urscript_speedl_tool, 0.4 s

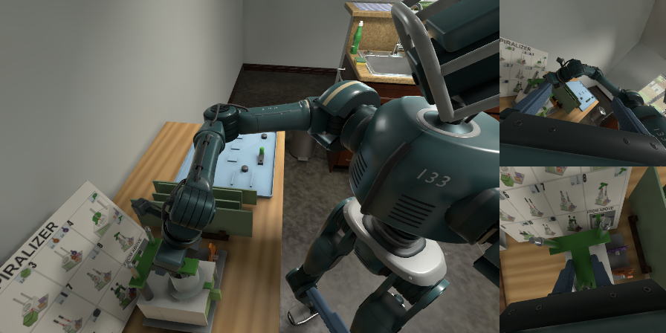R -175 517 272, -41 91 4, 12 2 99, 31. L 23 292 74, -40 10 91, 82 -42 40, 110. Base. Camera 715, 1 66 75, 100 -1 0

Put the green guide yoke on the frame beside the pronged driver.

speedl(in_tool([0.000, 0.000, 0.000, 0.00, 0.00, 0.00]), a=5) # right
rq_move(134) # right
speedl(in_tool([0.000, 0.000, 0.000, 0.00, 0.00, 0.00]), a=5) # left
rq_move(0) # left
set_base([0.000, 0.000, 0.000])
